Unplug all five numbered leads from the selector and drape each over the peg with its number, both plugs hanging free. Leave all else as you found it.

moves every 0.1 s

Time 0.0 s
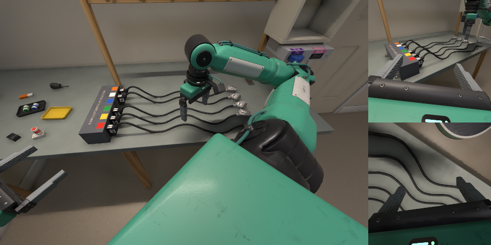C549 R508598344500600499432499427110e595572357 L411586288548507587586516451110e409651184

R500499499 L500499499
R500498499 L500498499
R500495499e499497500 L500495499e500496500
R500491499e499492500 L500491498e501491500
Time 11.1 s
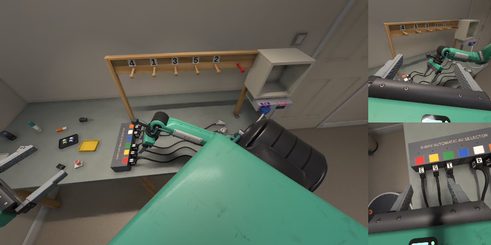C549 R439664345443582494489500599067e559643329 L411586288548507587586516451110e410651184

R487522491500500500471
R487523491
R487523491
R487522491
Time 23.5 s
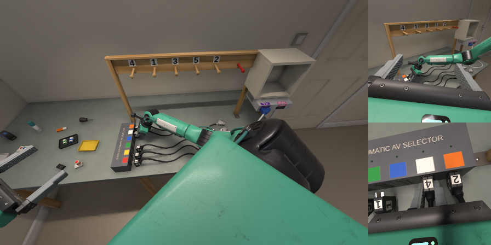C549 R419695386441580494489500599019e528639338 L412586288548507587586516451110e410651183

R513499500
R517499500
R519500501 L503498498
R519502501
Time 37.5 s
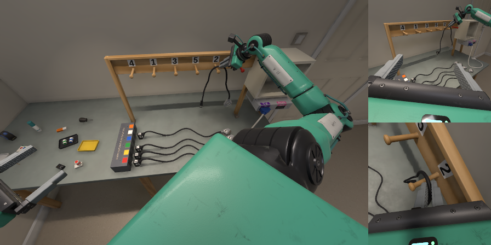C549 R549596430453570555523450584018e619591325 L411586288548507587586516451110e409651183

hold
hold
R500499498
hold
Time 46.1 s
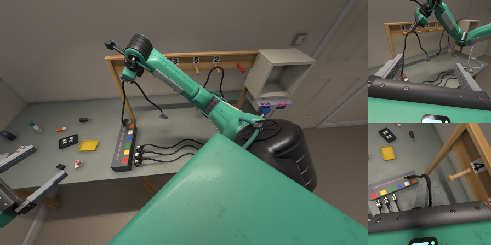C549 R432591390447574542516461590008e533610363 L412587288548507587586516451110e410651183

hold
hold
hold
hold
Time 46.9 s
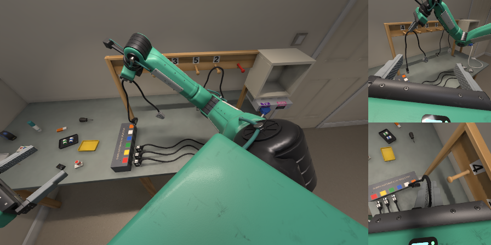C549 R431591390447574542516461590008e531609363 L412586288548507587586516451110e410651183

hold
hold
hold
hold
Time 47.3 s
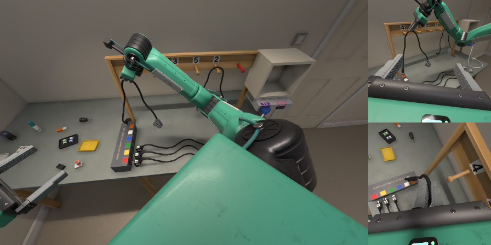C549 R431591390447574542516461590008e532609363 L412586288548507587586516451110e410651183

R500499499
R500499506
R499499515
R497499529
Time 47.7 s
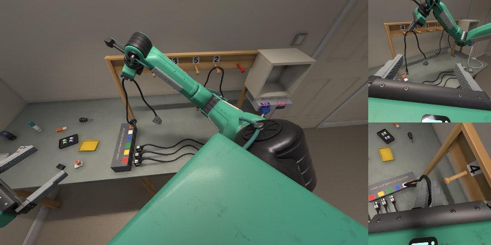C549 R431591394447574542516461591008e532609364 L412586288548507587586516451110e410651183

R496500539
R497501544
R499502542
R506505532501500500500e500498501
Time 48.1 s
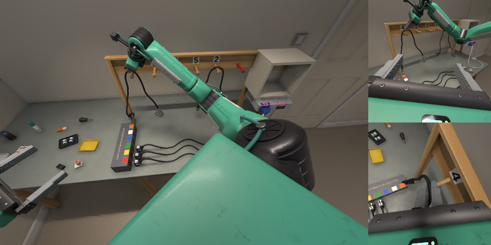C549 R430592412447574541516461591008e531605365 L412586288548507587586516451110e410651183

R513509521
R516510511
R515508505500500500522
R509505501
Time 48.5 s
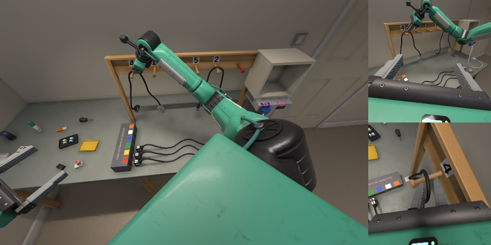C549 R435597417447574541516461591028e536607365 L412586288548507587586516451110e410651183

hold
hold
hold
hold
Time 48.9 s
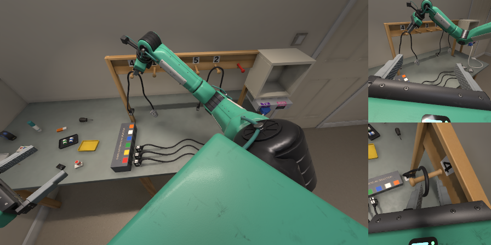C549 R435597417447574541516461591030e537607365 L412587288548507587586516451110e410651183

R501498498
hold
hold
hold
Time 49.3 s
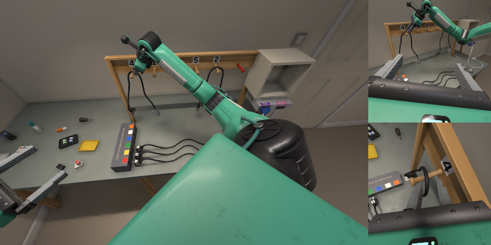C549 R435597417447574541516461591030e536607365 L412586288548507587586516451110e410651183

R501498498
R504491496
R507483490500500500508
R508481476
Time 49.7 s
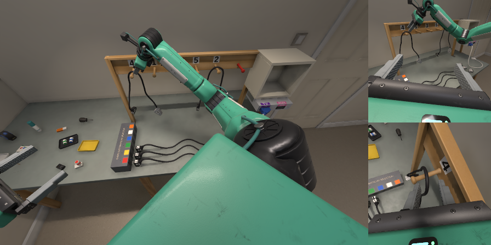C549 R437593414447574541516461591038e537606365 L412586288548507587586516451110e410651183

R507484461
R505494451
R506504448500501500500e504516492
R513520455498503501500
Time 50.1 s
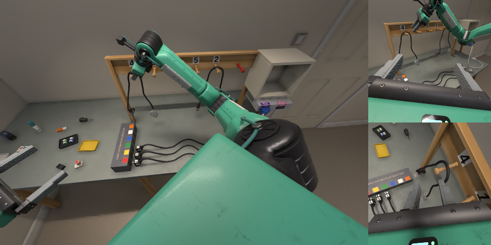C549 R440592395447574542517461590038e540608364 L412586288548507587586516451110e410651183

R522531466496504502500
R530539481496505502500
R534542490495505502500
R534543494495505503500
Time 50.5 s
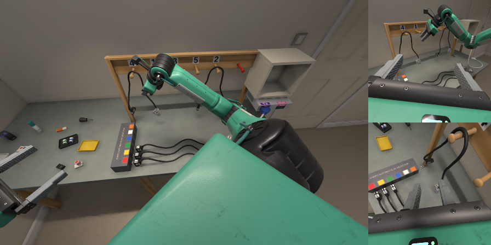C549 R452608388448575541525468591038e555617357 L412586288549507587586516451110e409651183

R534543495495505503500e546516474
R534543495495506502500e543514472
R534543495495506502500e542511471
R533543495496505503500
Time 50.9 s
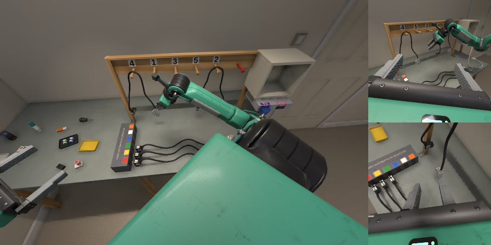C549 R466627387448576540534475591038e575623345 L411586288548507587586516451110e410651183

R534542495496505503500
R534542495496506502500
R534542495495506502500
R533543495495506502500
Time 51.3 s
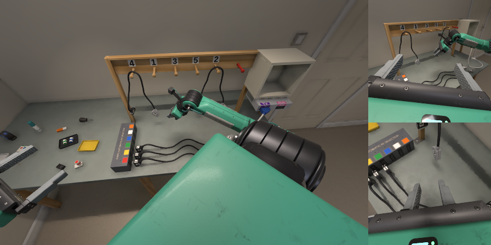C549 R481645385448576539542483589038e591625331 L411586288549507587586516451110e409651183

R534543496496506503500
R534543495496506503500
R534542495496506502500
R534542495495506502500
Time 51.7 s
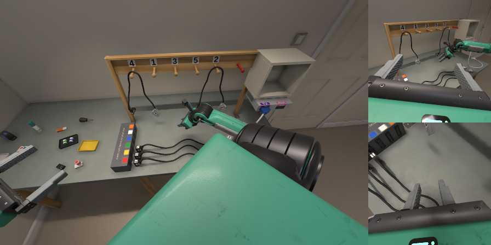C549 R495663384449577539550490586038e601627316 L411586288548507587586516451110e409651184

R534542495495506503500
R533542495496505503500
R531540496496505502500
R525531497497504501500
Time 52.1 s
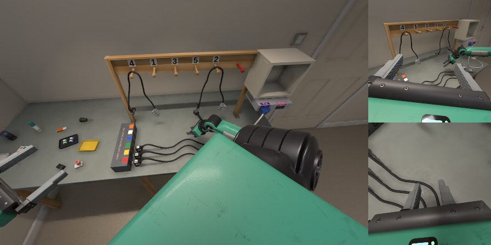C549 R508680382449577537557498582038e607627304 L411586288548507587586516451110e409651184

R517520498498503501500
R509510498
hold
hold
hold
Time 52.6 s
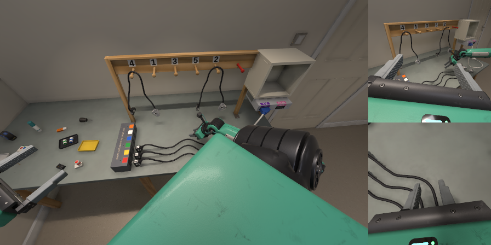C549 R511684382449577537558500581038e608627301 L411586288548507587586516451110e409651184

hold
hold
R499499499
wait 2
R500498499
hold
R500499499
R499505499
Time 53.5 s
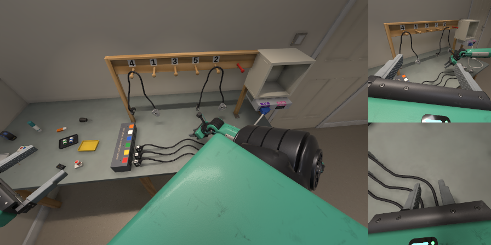C549 R511684382449577537558500581038e608627301 L411586288548507587586516451110e409651184

R498513500
R497523501500499500500
R496530501500498500500
R496530501
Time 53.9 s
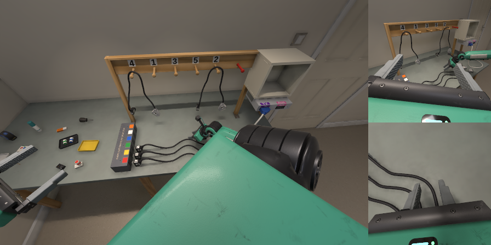C549 R510693382448577536557500582038e605630302 L411586288548507587586516451110e409651184

R498526500
R499520499
R500514499
R499507499
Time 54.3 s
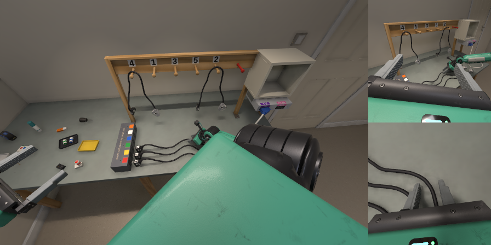C549 R509703383448577536557500582038e602633302 L411586288548507587586516451110e409651184

R500502499
hold
R500500499500500500462
hold
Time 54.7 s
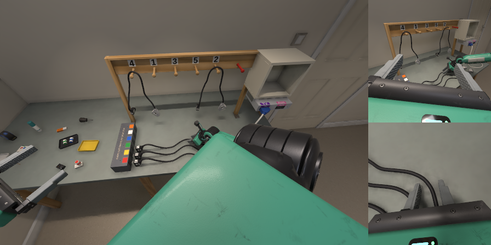C549 R508704382447577536557500582026e602633302 L411586288548507587586516451110e409651184

hold
hold
hold
hold
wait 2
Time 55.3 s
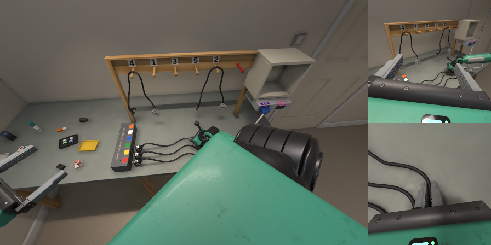C549 R509704383448577536556500583008e602633302 L411586288548507587586516451110e409651184

R500490499
R499479498
R496464498501499499500
R493453497502498499500
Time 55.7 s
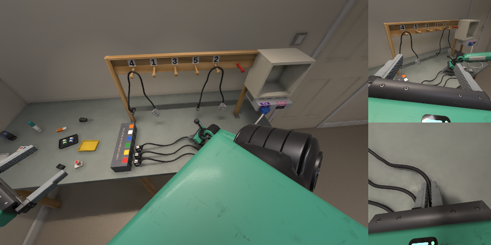C549 R508696382448577536556499583008e603632301 L411586288548507587586516451110e409651184

R487447499503497498500
R481447502504497497500
R477448504505496497500
R475449505506496497500
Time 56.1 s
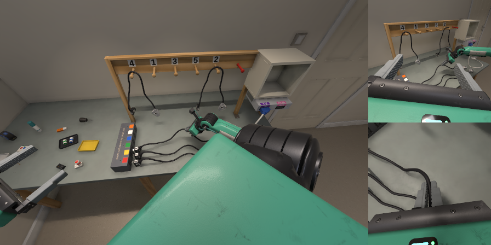C549 R501674383449577538552493585008e604629308 L411586288548507587586516451110e409651184

R475449505506496496500
R475449504506496496500e488492535
R476449504506496496500
R476450504506496497500
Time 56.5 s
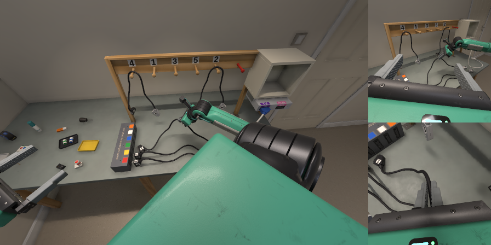C549 R491653386452577542546482587008e599626321 L411586288548507587586516451110e409651184

R475449505505495497500
R475450504505495496500
R476449504506496496500
R476449504506496497500
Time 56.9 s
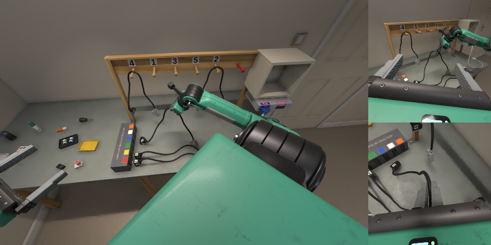C549 R480633388453576545539473588008e590620337 L411586288548507587586516451110e409651183

R476449504506496497500
R475448504506496496500e463487535
R475448505506496496500e459488533
R476449505505495496500e458487530
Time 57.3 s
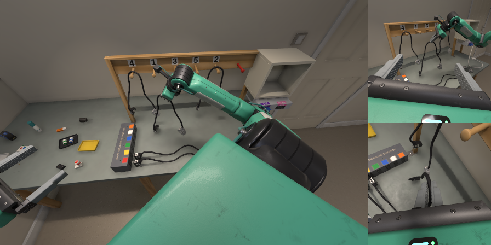C549 R470612391455575549532463587008e576615351 L411586288548507587586516451110e409651183

R477450504505495497500
R478453503505496497500
R482462502505497498500
R487473501503498499500
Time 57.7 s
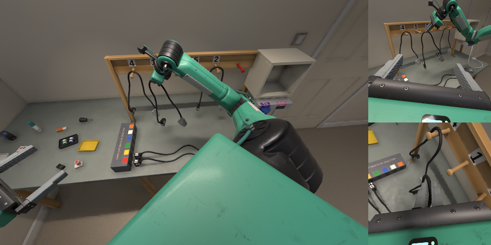C549 R461593393455573551525456586008e560608361 L412586288548507587586516451110e410651183

R494486500
hold
R501499498501500500500
hold
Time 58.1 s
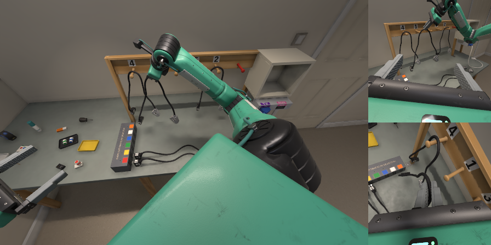C549 R459590393455573552525455586008e558606363 L412586288548507587586516451110e409651183

hold
hold
hold
hold
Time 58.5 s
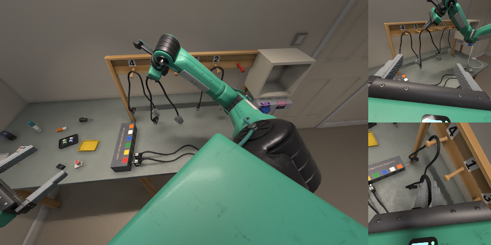C549 R459590393455573552524454585008e558607363 L412586288548507587586516451110e410651183

hold
hold
hold
hold
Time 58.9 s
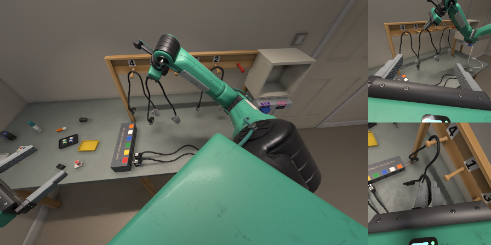C549 R459590393455573552525454585008e558607363 L412586288548507587586516451110e409651183

R501499499
R501499502
R500499509
R498499520
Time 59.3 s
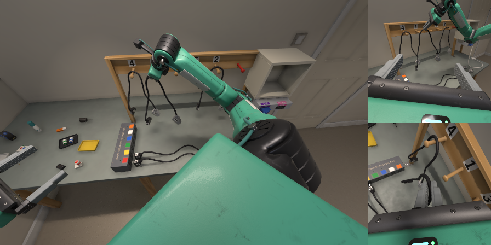C549 R459590395455573552525454586008e558606363 L412586288548507587586516451110e409651183

R497500533
R496501541
R497501544e491498503
R502503538
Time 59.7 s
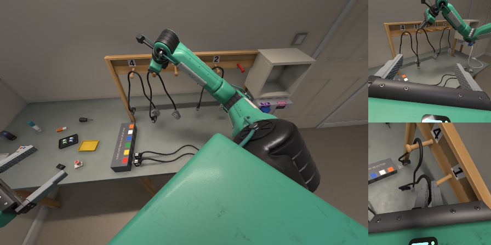C549 R458592411455573551524455586008e556605364 L412586288548507587586516451110e409651183

R509506527
R514508516
R516509507
R513507502500500500522
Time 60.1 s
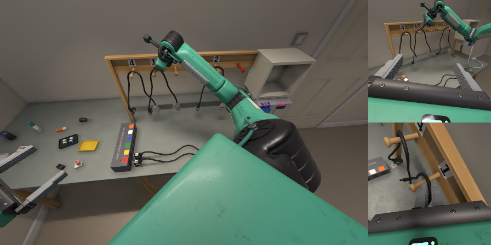C549 R462595420455573552524454586008e560605363 L412586288548507587586516451110e409651183

R507503500
hold
hold
hold
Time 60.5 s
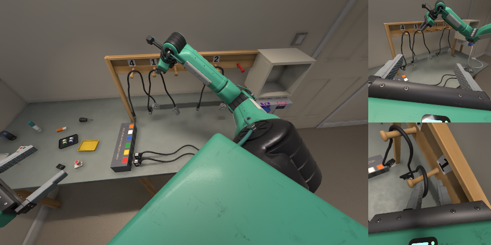C549 R464597421455573551524455586030e562605363 L412586288548507587586516451110e409651183

hold
hold
hold
hold
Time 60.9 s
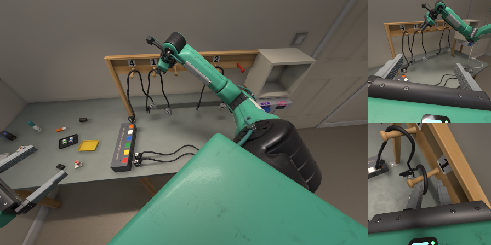C549 R464596421455573551524455586030e562605363 L412586288548507587586516451110e409651183

hold
hold
hold
R503490494
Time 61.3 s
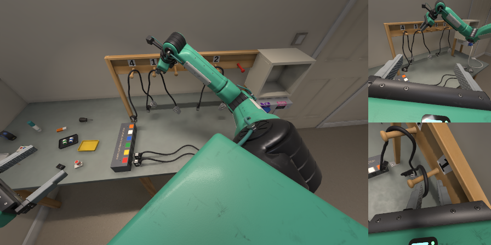C549 R464596421455573551524455586030e562605363 L412586288548507587586516451110e409651183

R506483488500500500508
R507480474
R506485459e505499499
R505494449e506506495
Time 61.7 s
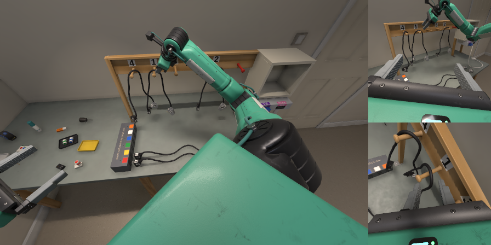C549 R466590411455573552525455586038e565603363 L412586288548507587586516451110e409651183

R505505447499500500500
R509519453498502501500
R515532461496503502500
R520542472495504503500
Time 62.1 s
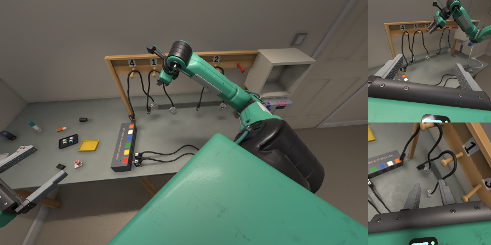C549 R470597392455573551527457586038e573607358 L412586288549507587586516451110e410651183

R523547481494504504500e537518470
R524549486494504504500e536519466
R524549486494505504500e533519464
R524547486494505503500e530518462
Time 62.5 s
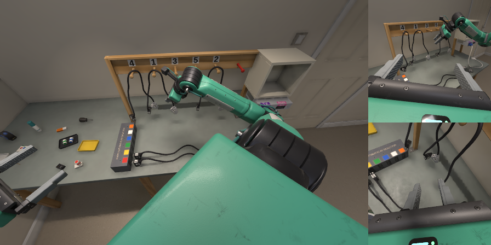C549 R480617386454575548536466587038e588615344 L411586288549507587586516451110e409651183

R524548486494505503500
R524547487494505504500
R524548486494505504500
R524548486494504503500
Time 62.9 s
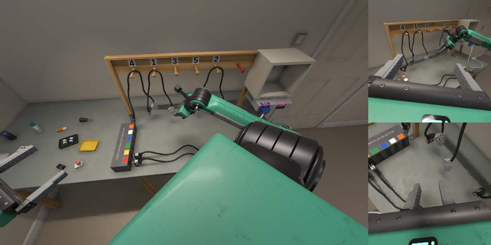C549 R490638380453576544543477587038e599623325 L411586288549507587586516451110e409651183

R524548487495504503500
R524547487495505504500
R524547486494505504500
R524547487494505504500
